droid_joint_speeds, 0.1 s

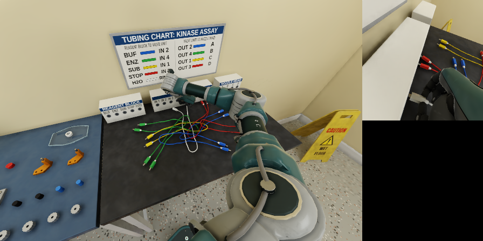R joints 65 60 -69 82 -136 102 -38, 564 -475 37, 31 -8 -95, -47 -88 -7, 1, tips 17 35 106, 19 57 107, 7 45 63, -10 43 56, -22 41 51. Torso joints 665. Base. Head -41 46. Camera 113 -57 538, 53 -45 -72, -65 -76 0

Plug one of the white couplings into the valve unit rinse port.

[0.06, -0.14, 0.00, -0.24, -0.01, 0.02, -0.02, 1.00, 0.000, 0.000, 0.000, 0.000, 0.000, 0.000, 0.000, 0.000, 0.000, 0.000, 0.000, 0.000, 0.000, 0.000, 0.000, 0.000, 0.000, 0.000, 0.00, 0.00, 0.00]
